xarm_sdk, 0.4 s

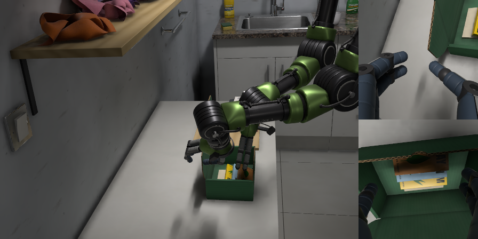R 455 -22 98, 19 -4 -98, 27 96 2, 122, tips 0 -70 145, 12 69 146, -12 69 146. L 620 148 199, 37 -65 -66, -87 2 -50, 31, tips 0 25 145, 12 -24 147, -12 -24 147. Base. Camera 719 1266 822, -4 -91 -40, -99 8 -8
right.set_servo_cartesian([455.4, -22.4, 98.0, 179.1, 11.1, 164.3])
right.set_gripper_position(821)
right.move_thumb(0.0, -69.9, 145.4)
right.move_index(11.5, 69.3, 146.5)
right.move_middle(-11.5, 68.8, 146.5)
left.set_servo_cartesian([619.6, 148.4, 199.4, -143.0, -33.9, -114.1])
left.set_gripper_position(210)
left.move_thumb(0.0, 24.7, 145.3)
left.move_index(11.5, -23.6, 146.6)
left.move_middle(-11.5, -23.6, 146.6)
base.move(0.0, 0.0, 0.0)

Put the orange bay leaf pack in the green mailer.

right.set_servo_cartesian([457.1, -12.9, 92.9, 180.1, 10.0, 165.2])
right.set_gripper_position(819)
right.move_thumb(0.0, -70.2, 146.1)
right.move_index(11.5, 69.3, 146.2)
right.move_middle(-11.5, 68.9, 147.1)
left.set_servo_cartesian([618.8, 148.0, 199.9, -143.0, -33.8, -114.1])
left.set_gripper_position(213)
left.move_thumb(0.0, 24.8, 145.5)
left.move_index(11.5, -23.9, 146.7)
left.move_middle(-11.5, -23.9, 146.7)
